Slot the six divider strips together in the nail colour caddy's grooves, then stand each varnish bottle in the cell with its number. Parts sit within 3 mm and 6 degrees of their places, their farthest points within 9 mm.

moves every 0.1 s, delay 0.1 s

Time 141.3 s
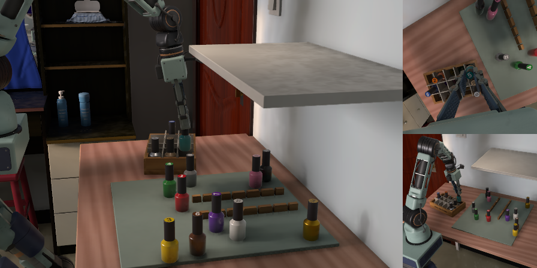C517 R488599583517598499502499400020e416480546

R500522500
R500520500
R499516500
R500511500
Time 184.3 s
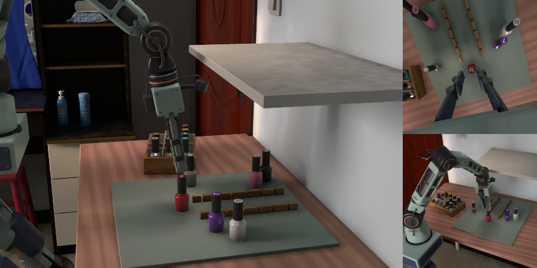C517 R487603517516599502515499401035e406483510

hold
hold
R501506500
R502513500
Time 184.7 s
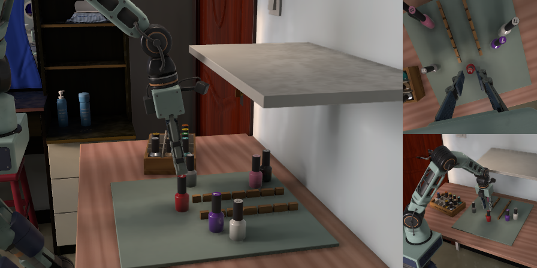C517 R487604517516599501515499401035e406483510

R502517500
R501517500
R501513501
R501508501500500499500
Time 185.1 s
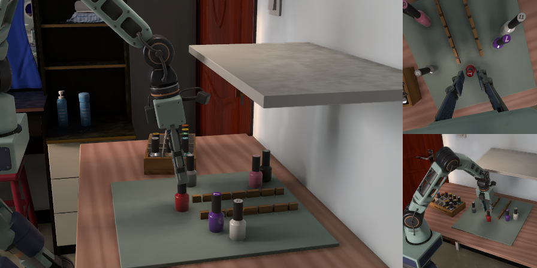C517 R488611517516599501515499401035e410486509

R500504500
hold
R500500500
R500499500500500500480
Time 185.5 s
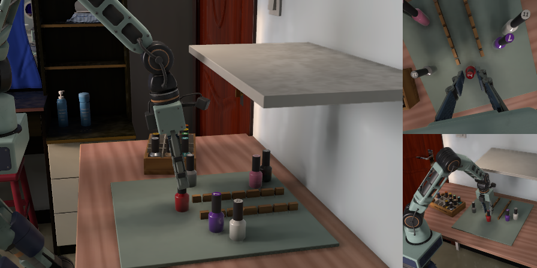C517 R488612517517599501515499401035e411486509

hold
R500500500
hold
R500500500500500500492
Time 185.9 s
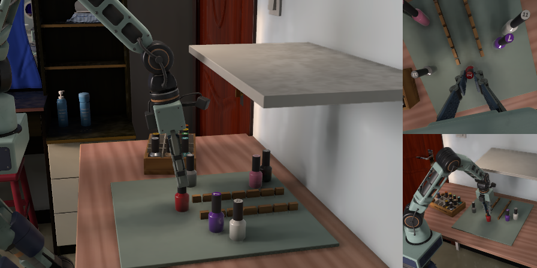C517 R488612517517599501515499401020e410486509

hold
hold
hold
R500493500
R500485501
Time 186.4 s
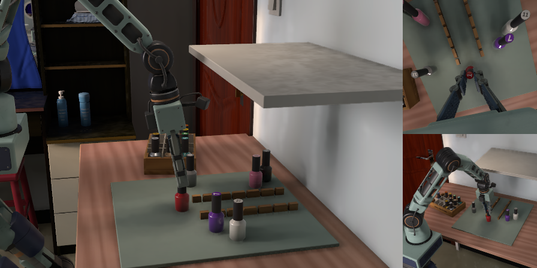C517 R488611517517599501515499401020e410485509

R499481503
R496481507500499500500
R491484521501497500500
R485486535500495500500
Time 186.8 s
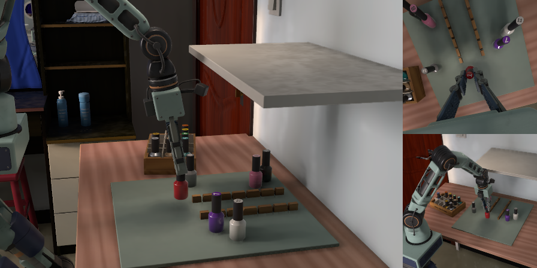C517 R486603522517599502517499401020e405481512

R482487545500494500500
R482486550500493500500e487488520
R485485551500492501500
R488483549500491501500
